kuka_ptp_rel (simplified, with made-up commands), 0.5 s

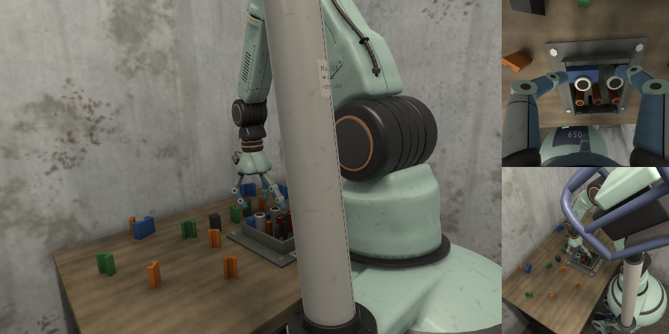R joints 10 20 124 1 30 112, 362 -71 98, -4 -1 -100, -54 -84 3, 120, tips 0 -37 147, 49 28 146, -96 55 128. Torso joints 275. Base. Camera -265 431 397, 77 -59 -24, -62 -78 -6

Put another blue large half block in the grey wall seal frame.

PTP_REL {A1 11.13, A2 8.14, A3 -17.20, A4 2.66, A5 8.81, A6 -50.61}
GRIP(119.6)
